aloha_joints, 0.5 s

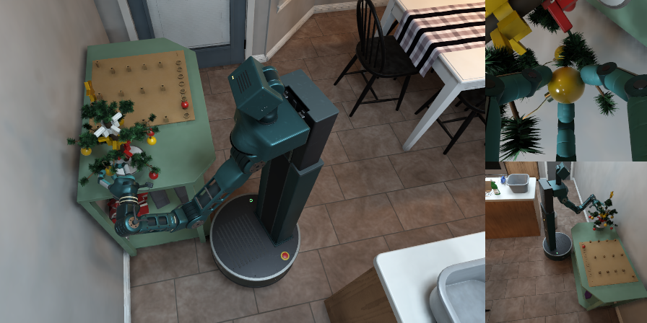R joints -1 38 96 -110 -101 -79, 524 -234 1020, 22 -94 -25, 83 32 -46, 33, tips 0 -24 152, 22 12 152, -22 13 152. Torso joints 500. Base. Camera 407 507 2048, -27 -46 -85, -88 48 2
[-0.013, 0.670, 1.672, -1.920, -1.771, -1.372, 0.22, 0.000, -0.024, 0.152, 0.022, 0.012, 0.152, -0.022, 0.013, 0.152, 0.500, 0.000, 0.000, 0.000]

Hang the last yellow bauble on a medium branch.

[-0.027, 0.626, 1.755, -1.936, -1.764, -1.412, 0.12, 0.000, -0.017, 0.149, 0.011, 0.006, 0.147, -0.011, 0.006, 0.147, 0.500, 0.000, 0.000, 0.000]
